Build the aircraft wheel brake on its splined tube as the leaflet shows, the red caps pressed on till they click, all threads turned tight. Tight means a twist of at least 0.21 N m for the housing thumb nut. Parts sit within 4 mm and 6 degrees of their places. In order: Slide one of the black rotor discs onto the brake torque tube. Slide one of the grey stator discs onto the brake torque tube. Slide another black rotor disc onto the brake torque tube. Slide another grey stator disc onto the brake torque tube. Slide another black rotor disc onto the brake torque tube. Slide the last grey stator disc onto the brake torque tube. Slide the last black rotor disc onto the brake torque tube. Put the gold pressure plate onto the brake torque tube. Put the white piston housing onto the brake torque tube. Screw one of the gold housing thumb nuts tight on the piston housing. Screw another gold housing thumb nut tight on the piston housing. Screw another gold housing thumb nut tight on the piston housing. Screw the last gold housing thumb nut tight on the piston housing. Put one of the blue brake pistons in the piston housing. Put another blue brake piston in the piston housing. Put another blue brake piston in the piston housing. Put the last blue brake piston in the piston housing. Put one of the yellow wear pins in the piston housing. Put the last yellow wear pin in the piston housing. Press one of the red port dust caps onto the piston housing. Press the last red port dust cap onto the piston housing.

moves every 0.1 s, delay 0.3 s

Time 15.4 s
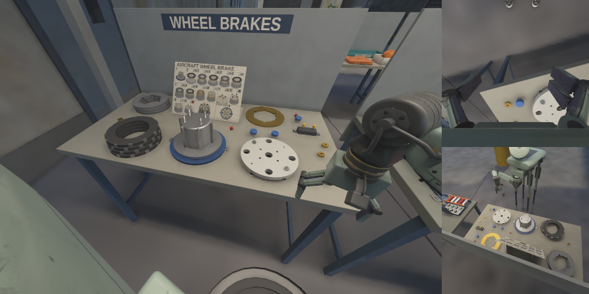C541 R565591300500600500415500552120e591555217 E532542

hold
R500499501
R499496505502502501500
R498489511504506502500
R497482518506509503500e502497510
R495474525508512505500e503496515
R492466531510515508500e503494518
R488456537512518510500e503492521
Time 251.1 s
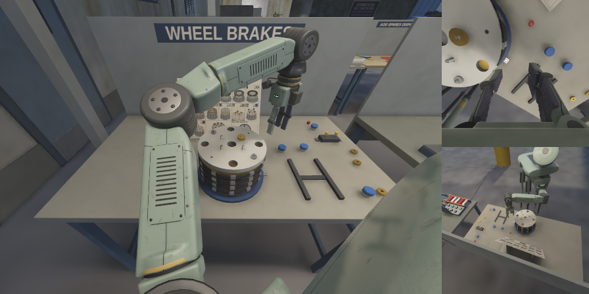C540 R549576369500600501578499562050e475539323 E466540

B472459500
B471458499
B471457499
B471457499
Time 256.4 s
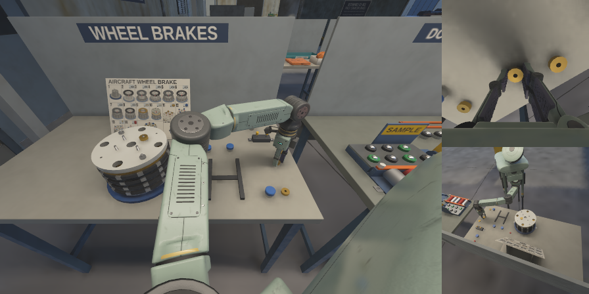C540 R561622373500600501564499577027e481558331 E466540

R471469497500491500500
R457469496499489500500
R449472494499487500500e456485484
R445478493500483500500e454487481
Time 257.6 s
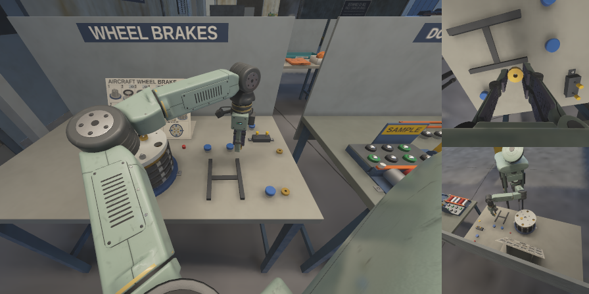C540 R513594367501600501516499599027e442546312 E466540

R442483493500482500500
R444483493499482501500
R442483494499482501500
R444485494500482500500
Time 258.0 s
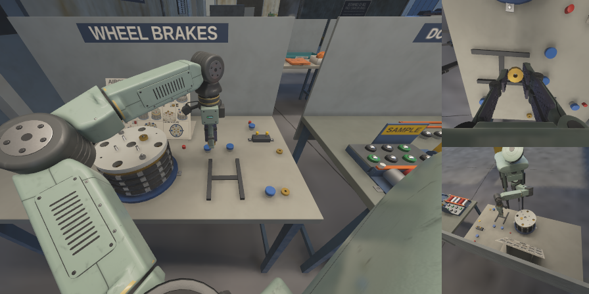C540 R488587364500600501489499599027e428543298 E466540

R442486493500481500500e486498473
R442488493500482500500e488500477
R441489494500482501500e490499478
R441492493499482501500
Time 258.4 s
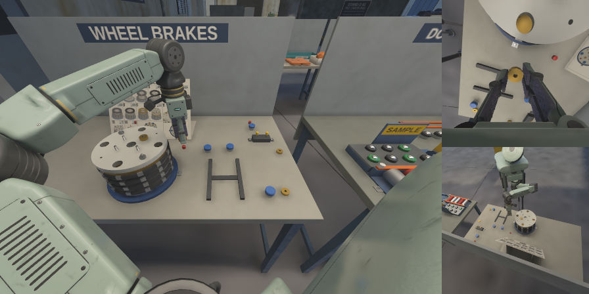C540 R463580361500600501462500592027e420540284 E466540

R443494493499483500500
R445495494500483500500
R452497494500485501500
R465501496500489501500
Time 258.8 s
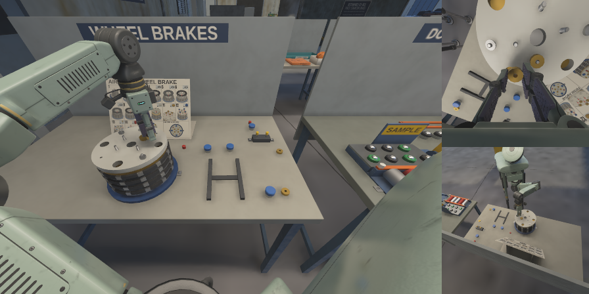C540 R437575358500600500438500579027e415539274 E466540

R480505498500494501500
R492505500500497501500
R498502500
hold
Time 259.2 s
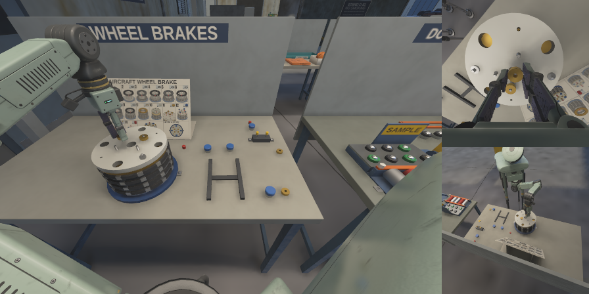C540 R417574356501600500422500563027e413540269 E466540

hold
hold
hold
hold
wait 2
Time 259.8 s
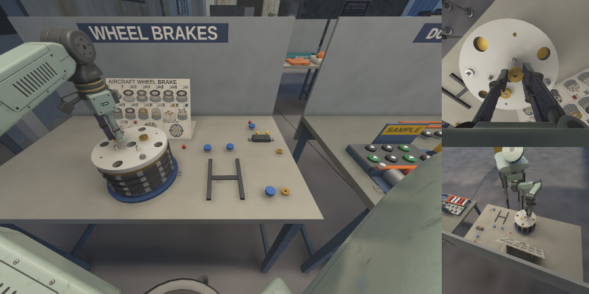C540 R414575355500600500421500561027e413540269 E466540

R501500500
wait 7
R498500497
R497501495
R497501495
R497501496
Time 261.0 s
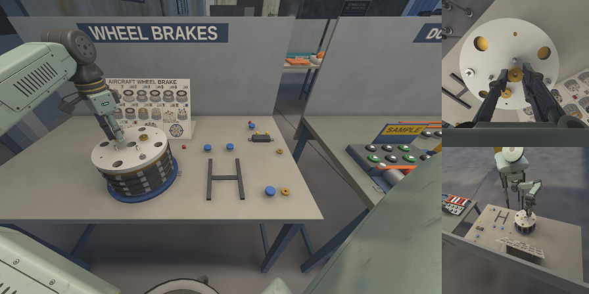C540 R415575355500600500421500561027e413540269 E466540

R497501495
R497501495
R497501495
R497502496
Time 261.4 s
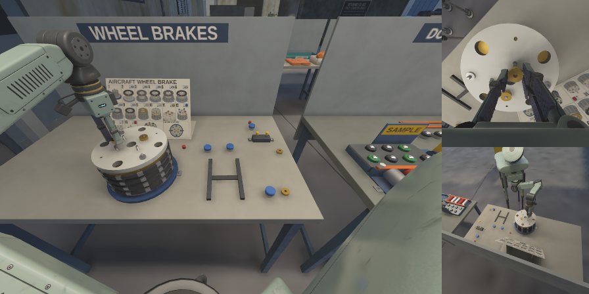C540 R413576353500600500421500561027e412540267 E466540

R498503498
R499504499
R500505500
R500506500
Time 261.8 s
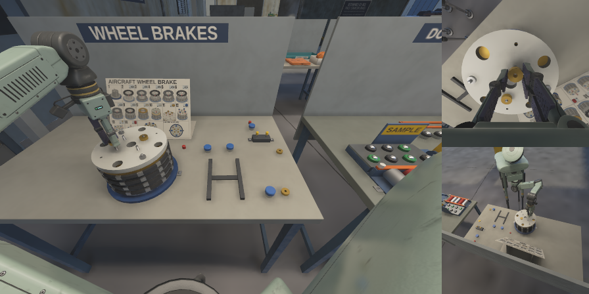C540 R412577351500600500421500561027e411540264 E466540

R500505500
R500505500
R500505500
R500505500
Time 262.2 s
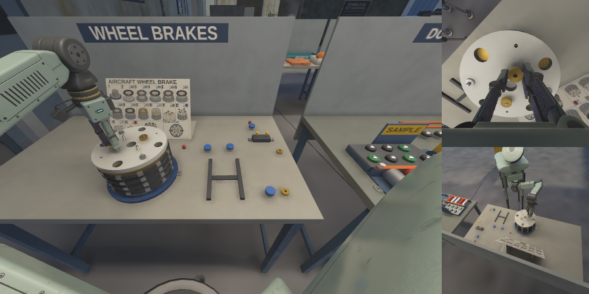C540 R412579351500600500421500561027e411541264 E466540

hold
hold
R500502501500522500492
R500502501500543500500
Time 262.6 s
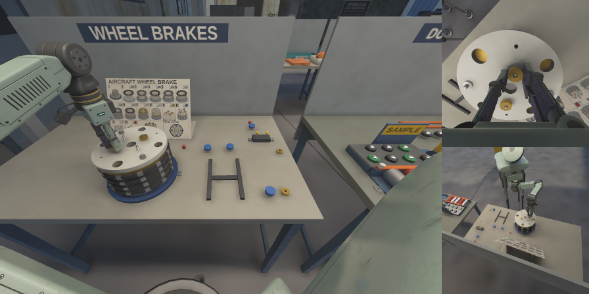C540 R412581351500600500421500561028e410542264 E466540

R500502501500551500500e494516504
R500502501500553500500
R500502501500552500500
R500502501500553500500
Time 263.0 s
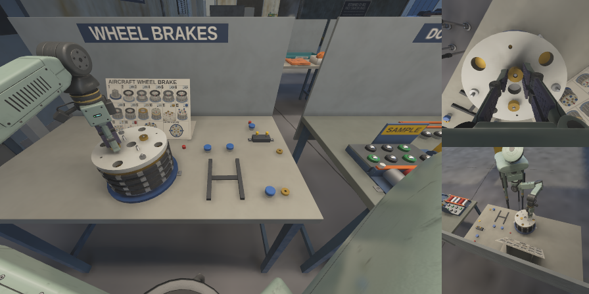C540 R412581351500600500443500582027e409544264 E466540

R500502501500552500500e500501500
R500502501500553500500
R500502501500552500504
R500502501500552500500e500500500
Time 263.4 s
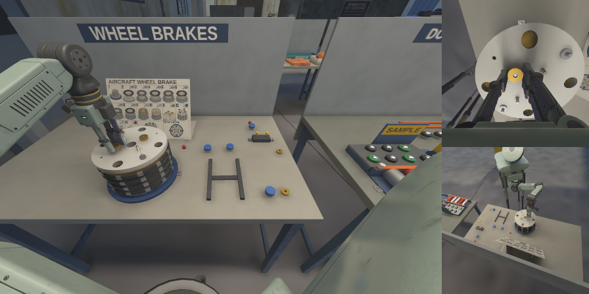C540 R412581351500600500517500599027e408549266 E466540

R500502501500553500500e501495498
R500502501500552500500
R500502501500553500500
R500502501500552500500e501498499
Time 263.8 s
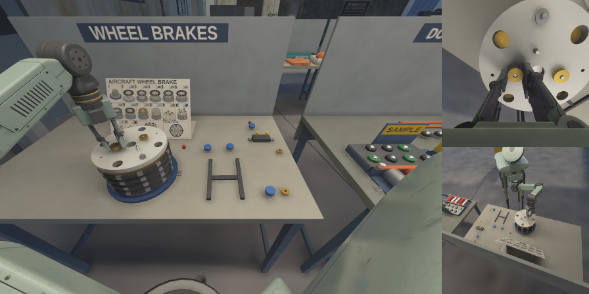C540 R412581351500600500582500558027e408549266 E466540

R500502501500552500500
R500502501500552500500
R500502501500552500500e500499499
R500502501500553501500
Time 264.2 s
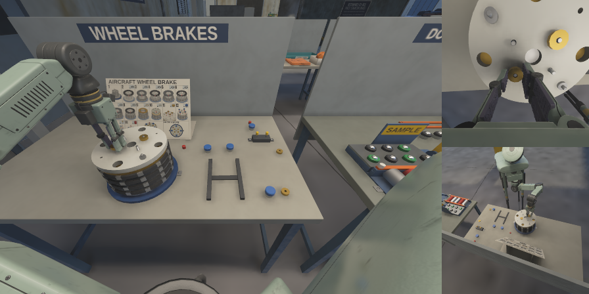C540 R412581351500600500599500484027e408549266 E466540

R500502501500552501500
R500502501500552500500e500499499
R500502501500553500500e501495497
R500502501500552500500
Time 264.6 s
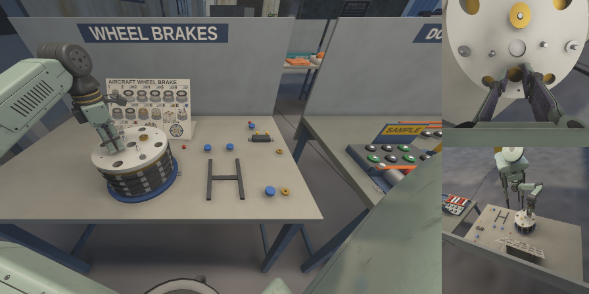C540 R412581351500600500559500419027e408550266 E466540

R500502501500553500500e500500499
R500502501500552500500e501497498
R500502501500551500500
R500502501500552500500
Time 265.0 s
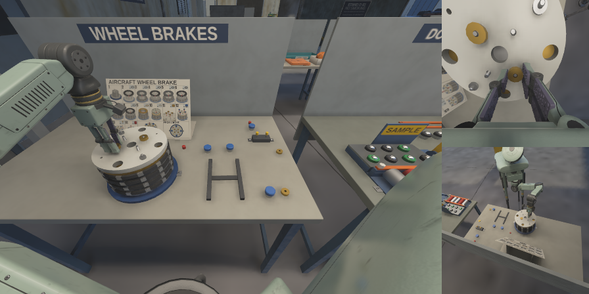C540 R412581351500600500485500401027e408550266 E466540

R500502501500552500500
R500502501500548500500e499503501
R500502501500531500500
R500502501500511500500
